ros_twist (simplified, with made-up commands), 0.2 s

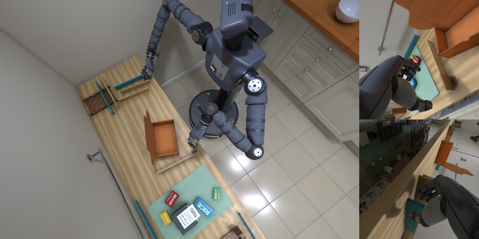R 450 -445 831, 87 -7 -49, 3 99 -10, 33, tips 15 23 124, 21 71 126, 4 71 126, -12 72 122, -27 74 109. L 446 247 996, 8 42 -90, -100 4 -7, 75, tips 15 -2 125, 21 -91 125, 4 -92 125, -13 -92 122, -27 -92 108. Base. Camera 610 376 1995, -14 -28 -95, -82 58 -5

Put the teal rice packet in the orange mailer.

right_twist: {linear: {x: -0.104, y: 0.009, z: 0.082}, angular: {x: 0.13, y: 0.20, z: -0.12}}
right_gripper: {position: 0.041}
right_thumb: {thumb_x: 0.000, thumb_y: -0.016, thumb_z: -0.001}
right_index: {index_x: -0.001, index_y: 0.013, index_z: 0.000}
right_middle: {middle_x: 0.000, middle_y: 0.009, middle_z: -0.001}
right_ring: {ring_x: 0.000, ring_y: 0.009, ring_z: 0.000}
right_little: {little_x: 0.000, little_y: 0.010, little_z: 0.000}
left_twist: {linear: {x: 0.000, y: 0.000, z: 0.000}, angular: {x: 0.00, y: 0.00, z: 0.00}}
left_gripper: {position: 0.075}
left_thumb: {thumb_x: 0.000, thumb_y: 0.000, thumb_z: 0.000}
left_index: {index_x: 0.000, index_y: 0.000, index_z: 0.000}
left_middle: {middle_x: 0.000, middle_y: 0.000, middle_z: 0.000}
left_ring: {ring_x: 0.000, ring_y: 0.000, ring_z: 0.000}
left_little: {little_x: 0.000, little_y: 0.000, little_z: 0.000}
cmd_vel: {linear: {x: 0.000, y: 0.000}, angular: {z: 0.00}}
